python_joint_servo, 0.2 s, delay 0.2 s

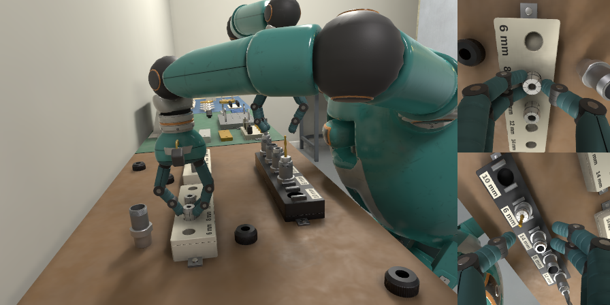R joints 144 34 -76 106 -64 86 -52, 328 84 1032, 7 1 -100, 91 -41 6, 44, tips 0 -31 146, 12 31 147, -12 29 147. L joints 118 71 -84 96 -77 87 48, 538 232 924, -1 0 -100, 100 -3 -1, 15, tips 0 17 145, 12 -16 146, -12 -15 146. Torso joints 393. Base. Camera 487 778 1175, -6 -96 -27, -99 8 -7
right.servo_j([2.515, 0.586, -1.334, 1.858, -1.112, 1.502, -0.904])
right.gripper.move(0.044)
right.move_thumb(0.000, -0.031, 0.146)
right.move_index(0.012, 0.031, 0.147)
right.move_middle(-0.012, 0.029, 0.147)
left.servo_j([2.052, 1.245, -1.469, 1.669, -1.341, 1.517, 0.832])
left.gripper.move(0.015)
left.move_thumb(0.000, 0.017, 0.145)
left.move_index(0.012, -0.016, 0.146)
left.move_middle(-0.012, -0.015, 0.146)
torso.move(0.393)
base.move(0.000, 0.000, 0.000)

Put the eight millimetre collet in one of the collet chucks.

right.servo_j([2.507, 0.806, -1.455, 1.889, -1.089, 1.480, -0.546])
right.gripper.move(0.050)
right.move_thumb(0.000, -0.035, 0.146)
right.move_index(0.012, 0.034, 0.147)
right.move_middle(-0.012, 0.033, 0.147)
left.servo_j([2.124, 1.242, -1.442, 1.691, -1.290, 1.589, 0.881])
left.gripper.move(0.000)
left.move_thumb(0.000, 0.003, 0.139)
left.move_index(0.012, -0.005, 0.142)
left.move_middle(-0.012, -0.004, 0.142)
